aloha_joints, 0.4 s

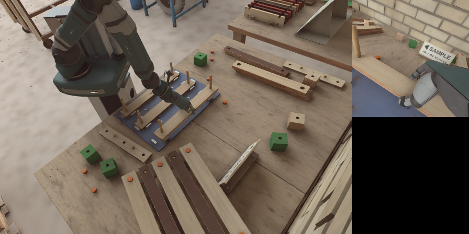R joints -82 41 126 -28 31, 102 504 915, -29 18 -94, 53 85 0, 33, tips 15 14 124, 15 79 125, 6 45 63. Torso joints 729. Base. Camera 795 661 1738, -60 -19 -77, -16 98 -12
[-1.427, 0.716, 2.198, -0.491, 0.536, 0.34, 0.015, 0.014, 0.124, 0.015, 0.079, 0.125, 0.006, 0.045, 0.063, 0.729, 0.000, 0.000, 0.000]

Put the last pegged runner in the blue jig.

[-1.435, 0.750, 2.256, -0.581, 0.542, 0.19, 0.016, 0.036, 0.121, 0.017, 0.057, 0.121, 0.006, 0.044, 0.063, 0.729, 0.000, 0.000, 0.000]
